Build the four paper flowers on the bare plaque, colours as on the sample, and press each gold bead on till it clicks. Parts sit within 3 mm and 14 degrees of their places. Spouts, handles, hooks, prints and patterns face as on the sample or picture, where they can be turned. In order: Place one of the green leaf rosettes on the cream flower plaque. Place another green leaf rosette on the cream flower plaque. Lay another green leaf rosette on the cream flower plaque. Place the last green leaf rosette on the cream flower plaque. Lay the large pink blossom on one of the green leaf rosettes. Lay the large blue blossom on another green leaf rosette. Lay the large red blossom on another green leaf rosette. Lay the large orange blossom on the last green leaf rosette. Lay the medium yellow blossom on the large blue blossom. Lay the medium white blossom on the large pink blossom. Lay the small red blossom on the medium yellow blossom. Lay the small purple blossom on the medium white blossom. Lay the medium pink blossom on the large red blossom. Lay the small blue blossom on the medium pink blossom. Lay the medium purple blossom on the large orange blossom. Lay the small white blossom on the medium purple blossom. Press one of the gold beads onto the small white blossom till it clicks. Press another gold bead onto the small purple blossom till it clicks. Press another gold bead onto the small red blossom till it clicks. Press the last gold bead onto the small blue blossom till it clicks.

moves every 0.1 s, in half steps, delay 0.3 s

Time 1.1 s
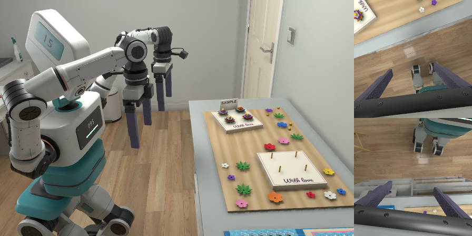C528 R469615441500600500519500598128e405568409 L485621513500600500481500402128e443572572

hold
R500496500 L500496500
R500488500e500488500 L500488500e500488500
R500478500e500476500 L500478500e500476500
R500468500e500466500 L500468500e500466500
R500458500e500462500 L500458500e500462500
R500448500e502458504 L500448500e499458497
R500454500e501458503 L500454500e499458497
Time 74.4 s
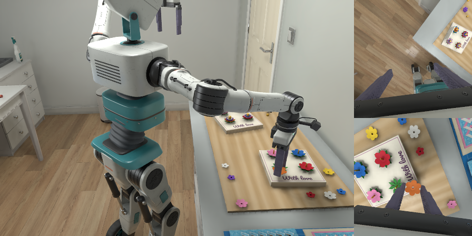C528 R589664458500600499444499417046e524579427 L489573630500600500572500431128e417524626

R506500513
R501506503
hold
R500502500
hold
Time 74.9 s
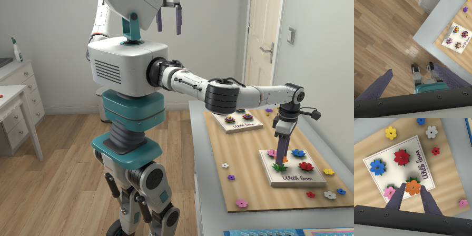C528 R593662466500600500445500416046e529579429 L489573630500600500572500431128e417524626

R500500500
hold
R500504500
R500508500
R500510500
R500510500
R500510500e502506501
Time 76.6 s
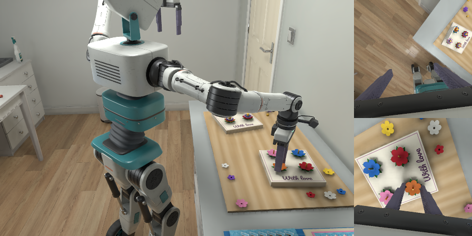C528 R593669466500600500446500416046e530581430 L489573630500600500572500431128e417524626

R500498500
R500486500
R503474499500498500500
R524468498500496500500
R550472498498494499490
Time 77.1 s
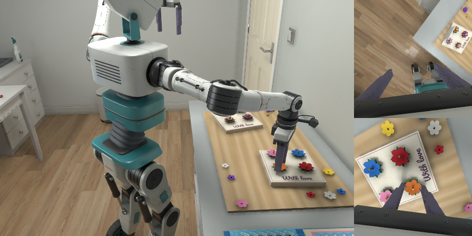C528 R593669466500600500446500416052e530581430 L489573630500600500572500431128e417524626

R575484499498492499500
R590496498499490497500
R597500498499490497500
R599500499498492496500
R597506498496492495500
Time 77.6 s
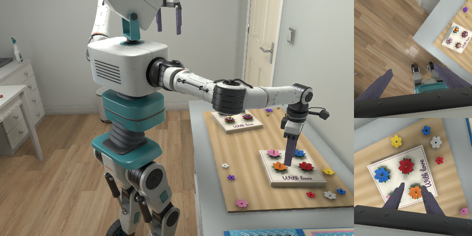C528 R606662466501600499450500413052e540583436 L489573630500600500572500431128e417524626

R595514497497492493500
R581526497499492495500
R563534496498492496500
R544528496496492495500
R530520497498494496500
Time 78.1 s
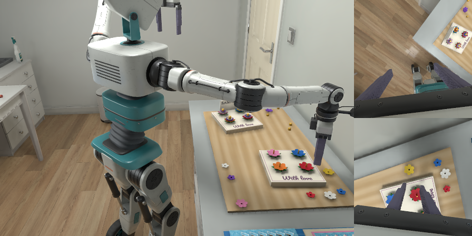C528 R631664466503600499457500410042e557589454 L489573630500600500572500431128e417524626

R515512498
R505508499499498497500
hold
hold
hold
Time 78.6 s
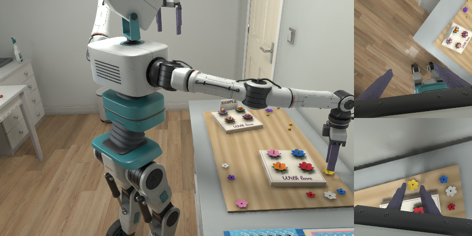C528 R640670465505600498462500407042e562593463 L489573630500600500572500431128e417524626

R500518500
R500534500
R502532501
R500520500
R499510502
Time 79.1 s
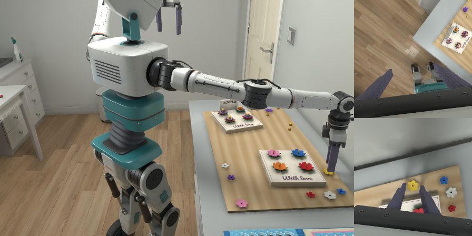C528 R640673465506600498463500407042e562594463 L489573630500600500572500431128e417524626

hold
hold
R500500500500500500493
hold
hold
hold
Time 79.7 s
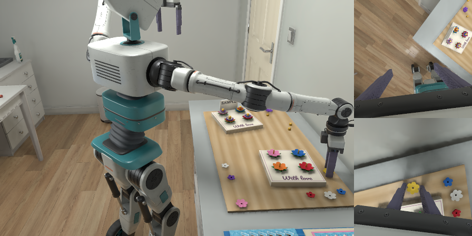C528 R640677465506600498463500407042e563595464 L489573630500600500572500431128e417524626

hold
hold
R500500500
R500488500
R499474502
R492456509500492500500
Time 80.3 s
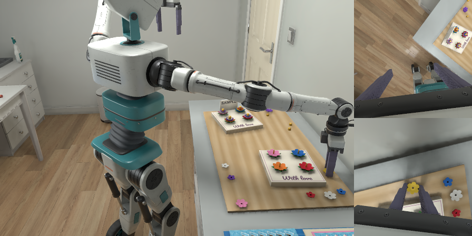C528 R640677465506600498463500407035e563595464 L489573630500600500572500431128e417524626

R484446516500484500500
R468454534500482500500
R450468552500482500500
R443478559500482500500
R441486560502482501500
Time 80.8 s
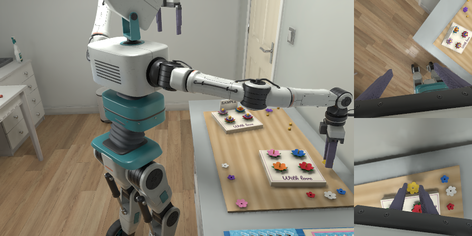C528 R636666469506600498472500404035e559590456 L489573630500600500572500431128e417524626

R446492554501482503500
R456496546501482503500
R468498534501484503500
R479500523502486501500
R489502510
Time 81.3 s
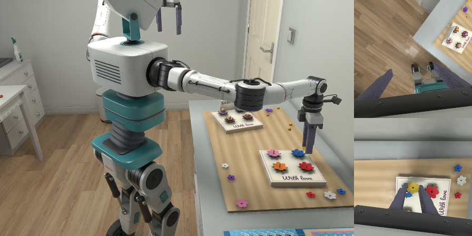C528 R622662484507600499489500401035e552587447 L489573630500600500572500431128e417524626

R496506502
hold
hold
hold
R501504498
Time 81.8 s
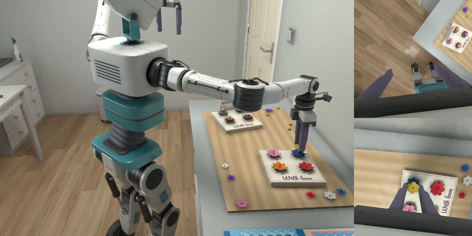C528 R619663487506600500495500400035e552587447 L489573630500600500572500431128e417524626

R501508498
R500510500
R500510500
R500510500
R500512500
R500516500
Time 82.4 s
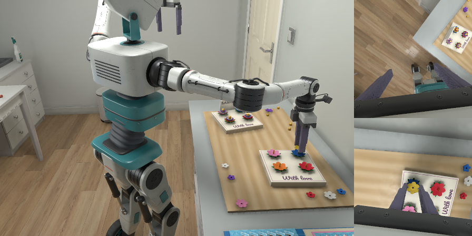C528 R619664487506600500495500400035e552587447 L489573630500600500572500431128e417524626

R500516500500500500507
R500510500
hold
hold
R500498500
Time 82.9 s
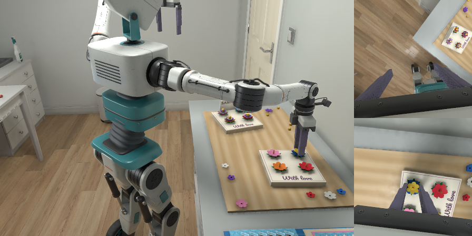C528 R619668487506600500495500400035e552587447 L489573630500600500572500431128e417524626

R500484500
R501470494
R505472465500496500500
R509482435499492502500
R513492412501492503500
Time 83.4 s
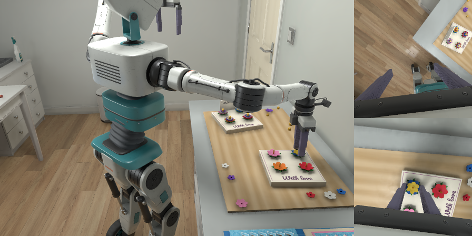C528 R619666487506600500495500400042e552587447 L489573630500600500572500431128e417524626

R514498399502492501500e482498480
R515500394500492500500e485500482
R514504396499492502500e492500490
R514518399499492502500e500500500
R514534403497492501500e509504508
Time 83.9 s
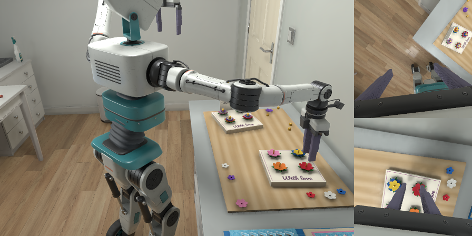C528 R622663465505600501502501400042e547586442 L489573630500600500572500431128e417525626

R512538414497492501500e517508515
R510534429500492500500
R508524451500492500500
R504516470497494501500
R502512485
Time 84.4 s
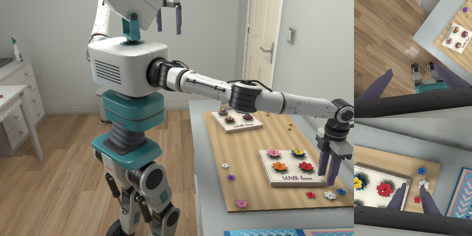C528 R625669440503600501509501400042e550587445 L489573630500600500572500431128e417524626

R500508496
hold
hold
hold
R500508500
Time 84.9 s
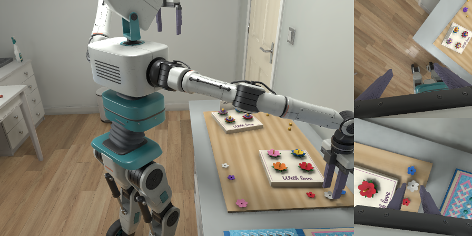C528 R626673434503600500513500401042e552589447 L489573630500600500572500431128e417524626

R501516498500498500500
R500518500
R500518500
hold
R500502500
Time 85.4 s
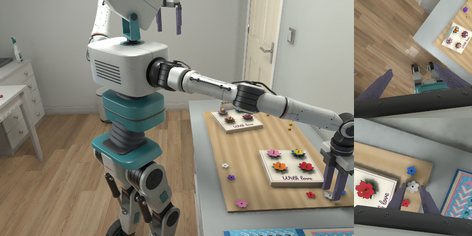C528 R626676434503600500514500401042e553589448 L489573630500600500572500431128e417524626

R500500500
R500500500500500500493
hold
hold
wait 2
R500500500500500500497
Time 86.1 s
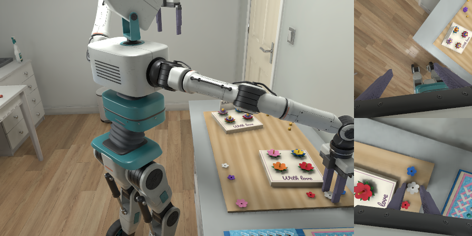C528 R626677434503600500514500401036e553590449 L489573630500600500572500431128e417524626

hold
hold
R500494500
R500480500
R493464512502502501500
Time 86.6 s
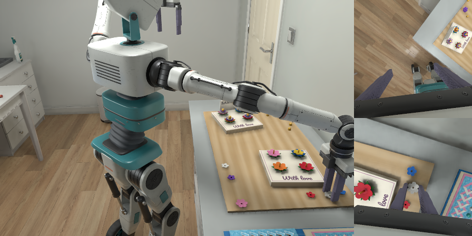C528 R626677434503600500514500401033e553590448 L489573630500600500572500431128e417524626

R483450532502506501503
R469448551500506500500
R458456570500506500500
R452466583500508500500e459490464
R448476590500508500497
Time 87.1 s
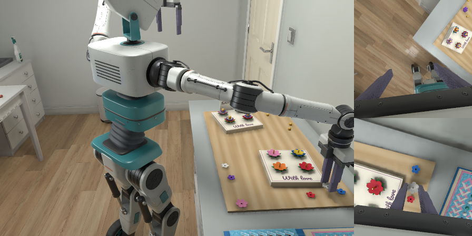C528 R622667440503600500511500401033e547585441 L489573630500600500572500431128e417524626

R447486592502506501500
R445494591502506501500
R444502593502508501508
R446504594503508502500
R450506587502506504500
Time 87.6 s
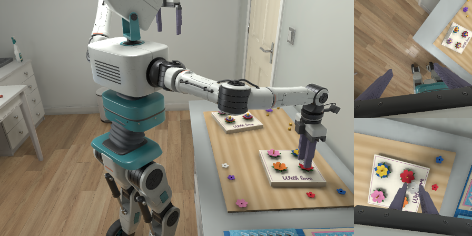C528 R608660464504600499504499400033e538582434 L489573630500600500572500431128e417525626

R455506575501506503500e510508506
R465504558502506501500
R477504538502506501500
R487504522
R497506510
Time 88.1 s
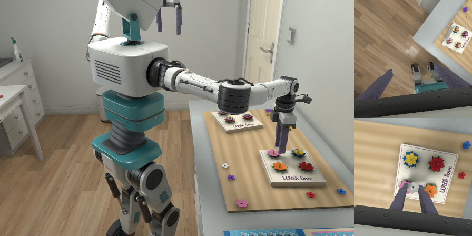C528 R596661485504600499497500400034e539583435 L489573630500600500572500431128e417525626

hold
hold
hold
R498506499
R498510499
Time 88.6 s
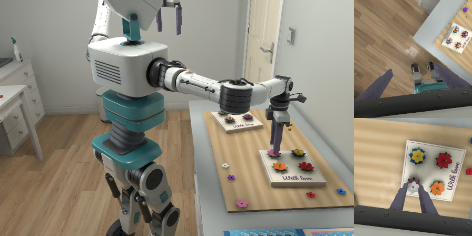C528 R594662488503600500496500400034e540583436 L489573630500600500572500431128e417525626

R500510500
R500510500
R500510500
R500510500
R500514500
R500518500500500500508
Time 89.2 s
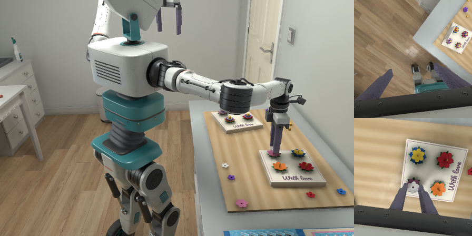C528 R594665488503600500496500400034e540583436 L489573630500600500572500431128e417525626

R500512500
hold
hold
R500496500
R500484500
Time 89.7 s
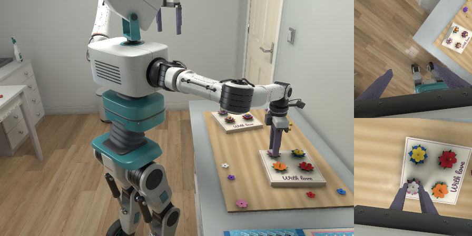C528 R594668488503600500496500400042e541583436 L489573630500600500572500431128e417525626

R501472494500502500500
R511472467500506500500
R520482435499510502491
R527492413501512503500e475498483
R532500400502514501500e477502484
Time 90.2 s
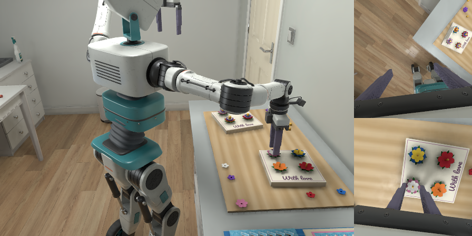C528 R595663485503600500494500400042e539582435 L489573630500600500572500431128e417525626

R533506399500514500500
R531514398497512501500
R530524399499512502500
R530530404500512500500
R528532414498512499500
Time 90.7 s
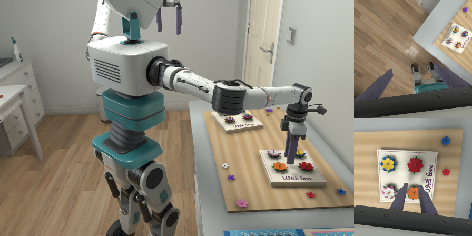C528 R602663461501600500482500402033e534581432 L489573630500600500572500431128e416524627

R524528428498512499500
R516522451500512500500
R509518470499510502500
R506512487
R502508497e502508501
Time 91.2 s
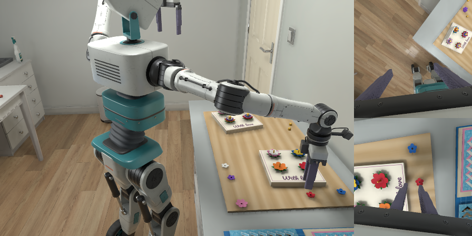C528 R610671438500600500471501404033e538583434 L489573630500600500572500431128e416524627

hold
hold
hold
hold
R499508502
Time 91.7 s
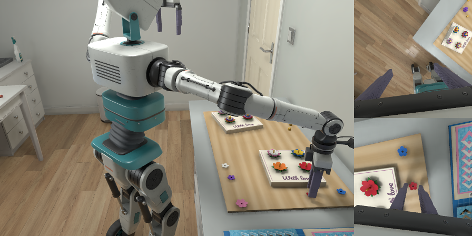C528 R610674435500600500468500405033e539584435 L489573630500600500572500431128e417524626

R499516502
R500518500500498500500
R501516498
hold
R500502500
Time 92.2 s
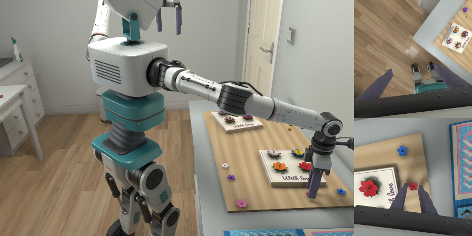C528 R610676436500600500468500405033e540584436 L489573630500600500572500431128e417524626

R500500500501500498494
hold
hold
hold
R500498500
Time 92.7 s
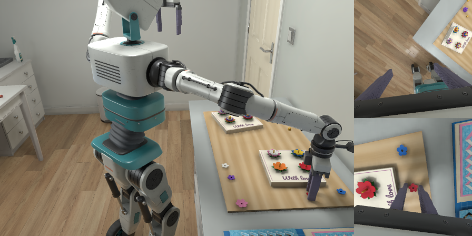C528 R610678435500600500469500405033e540584435 L489573630500600500572500431128e417524626

R501484503
R500468507
R503452523499496502500
R506442544499490502500
R512448570500488500500
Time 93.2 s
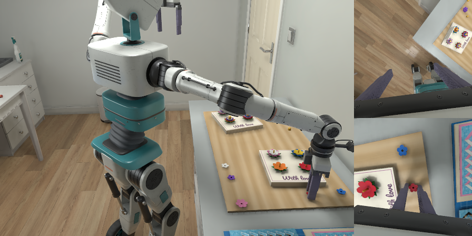C528 R611675436500600500469500405027e539584435 L489573630500600500572500431128e417524626

R515460588500488500500
R516474601500486500500
R516486605500488500500
R516494605500488500500
R517500604502488501500
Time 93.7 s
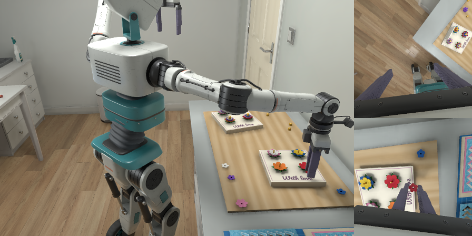C528 R613662453500600500478500402027e542583437 L489573630500600500572500431128e417524626

R514506593502488501500
R514508578500488500500
R508508556500488500500
R504506535500490500500
R502504515
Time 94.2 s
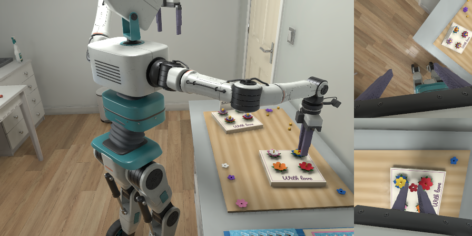C528 R617661481500600500490500401027e552587447 L489573630500600500572500431128e417524626

R502506504
hold
hold
hold
R498504499
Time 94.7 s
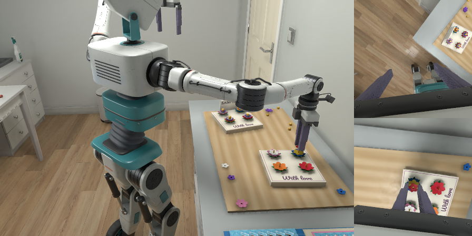C528 R619663487500600499495499400027e554588450 L489573630500600500572500431128e417524626

R498508499
R500510500
R500510500
R500510500
R500510500
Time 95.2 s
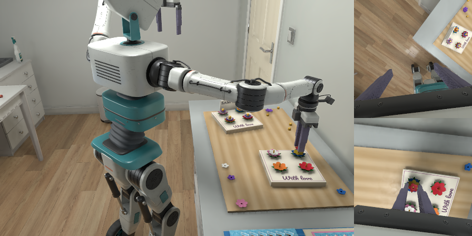C528 R618665487500600499495499400027e554588450 L489573630500600500572500431128e417524626

R500510500
R500510500500500500506
hold
R500502500
hold
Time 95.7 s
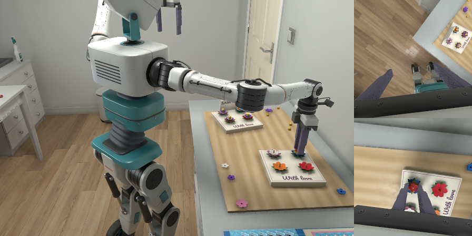C528 R618667487500600499495499400027e554589450 L489573630500600500572500431128e417524626

hold
hold
R500498500
R498484499
R492472498
